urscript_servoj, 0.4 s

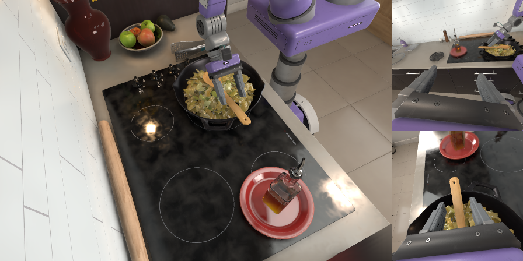R joints 68 20 -13 136 96 42 7, 233 -458 94, 67 0 -74, 1 -100 0, 57. L joints 10 18 -1 117 59 61 28, 434 78 322, 18 -91 -38, -94 -5 -33, 94. Torso joints 364. Camera 657 -731 670, -52 17 -84, 40 91 -7
servoj([1.1859, 0.3502, -0.2227, 2.3777, 1.6700, 0.7330, 0.1136]) # right
rq_move(99) # right
servoj([0.1798, 0.3147, -0.0221, 2.0346, 1.0300, 1.0570, 0.4952]) # left
rq_move(0) # left
set_torso([0.364])

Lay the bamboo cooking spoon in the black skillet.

servoj([1.1134, 0.1081, -0.2330, 2.3212, 1.3279, 0.6769, 0.5779]) # right
rq_move(11) # right
servoj([0.1792, 0.3145, -0.0218, 2.0350, 1.0302, 1.0560, 0.4954]) # left
